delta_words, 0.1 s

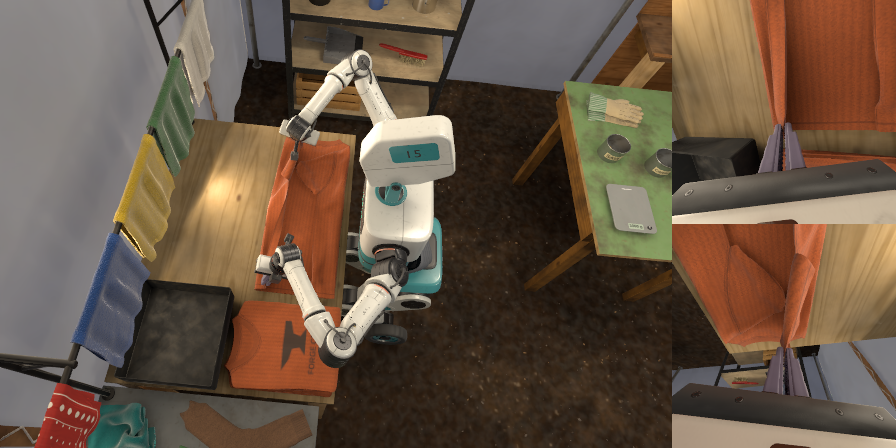R -54 1337 1033, 0 86 51, -95 -15 27, 4. L -155 1445 514, -32 95 3, 94 32 -8, 5. Base. Camera 2304, 5 89 45, 100 -6 0

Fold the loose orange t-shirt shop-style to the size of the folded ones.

R right 25 down 17 near 3 cw 4 tipleft 1 open 2 L right 7 down 6 near 1 tipleft 2 open 1
